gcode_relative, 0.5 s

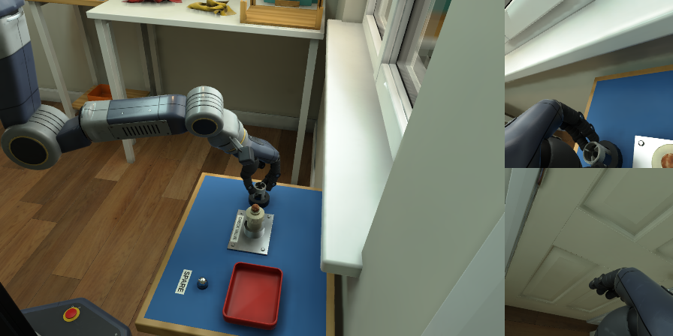R 533 -162 1025, 0 0 -100, 100 0 0, 96, tips 15 -12 123, 21 106 124, 4 106 125, -13 107 122, -28 104 102. L 414 463 807, 0 1 -100, -51 -86 0, 21, tips 16 -27 124, 23 -64 126, 6 -63 125, -10 -43 56, -22 -42 51. Base. Camera 674 -67 1325, -37 69 -62, 87 49 3

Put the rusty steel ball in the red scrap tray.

T2 G91 G1 X6.7 Y-15.8 Z53.7 A0.0 B0.0 C-7.3 S35.3
T2 M100 (thumb) -1.3 5.1 0.1
T2 M100 (index) 0.1 -7.8 0.2
T2 M100 (middle) 0.0 -8.9 0.3
T2 M100 (ring) 0.2 2.6 6.5
T2 M100 (little) -0.2 1.0 4.3
